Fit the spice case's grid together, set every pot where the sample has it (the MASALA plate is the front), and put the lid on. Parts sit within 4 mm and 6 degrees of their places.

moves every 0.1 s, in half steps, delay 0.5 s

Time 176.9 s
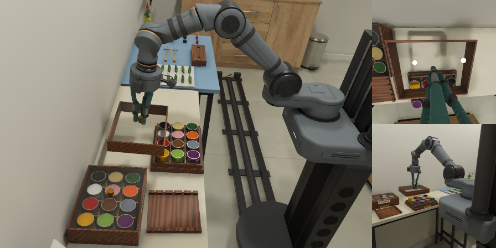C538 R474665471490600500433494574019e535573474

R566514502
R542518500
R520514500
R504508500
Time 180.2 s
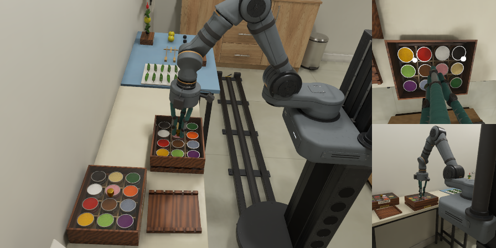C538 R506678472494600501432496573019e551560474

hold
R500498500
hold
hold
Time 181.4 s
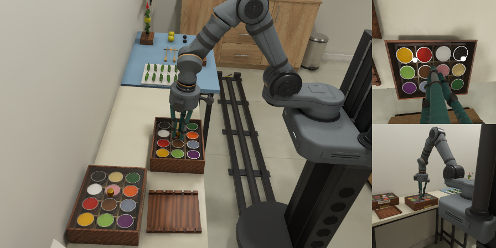C538 R506680472495600501432496573022e549561474

hold
R500478500
R502452502500500500539
R510426502
R520412502
R536416500
R552430500
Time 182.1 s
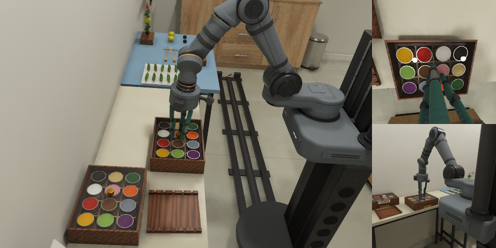C538 R506680472494600501432496573031e549561474

R550450502
R538468502
R520486500
hold
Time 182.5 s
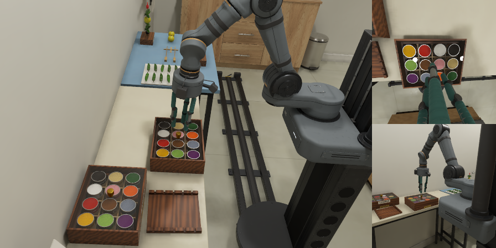C538 R508665472494600500432496573042e560555475

hold
hold
hold
hold
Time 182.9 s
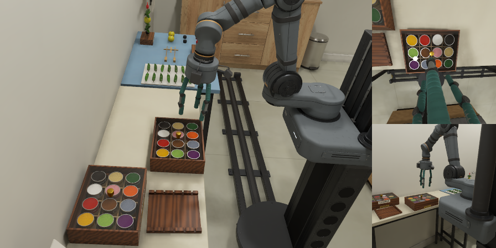C538 R517653472494600500432495573070e574551477

hold
hold
hold
hold
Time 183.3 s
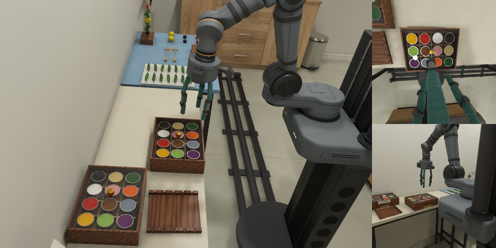C538 R518653472494600500432496573070e575551477

hold
hold
hold
hold
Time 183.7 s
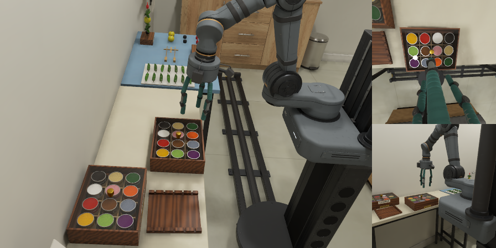C538 R518653472495600500432496573070e574551477

hold
hold
hold
hold
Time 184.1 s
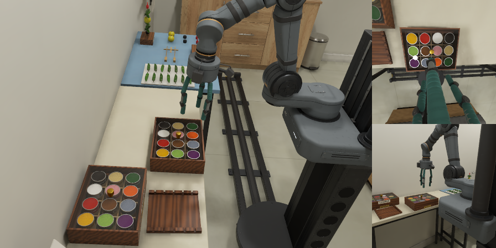C538 R518653472495600500432496573070e574551477

done
